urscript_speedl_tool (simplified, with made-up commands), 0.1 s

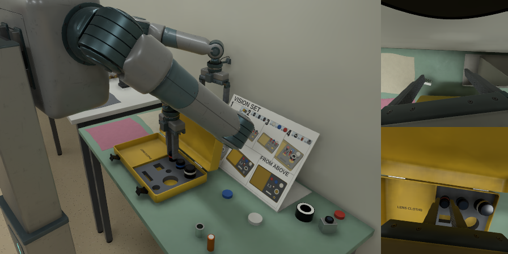R -71 685 1052, 0 100 0, 56 0 -83, 30. L 108 567 1285, 0 100 0, 70 0 -71, 128. Base. Camera 743, 0 47 88, 100 -1 0

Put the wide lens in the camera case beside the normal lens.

right: speedl(in_tool([-0.003, 0.000, 0.027, 0.00, 0.00, 0.00]), a=5)
right: rq_move(255)
left: speedl(in_tool([0.000, 0.000, 0.000, 0.00, 0.00, 0.00]), a=5)
left: rq_move(0)
set_base([0.000, 0.000, 0.00])
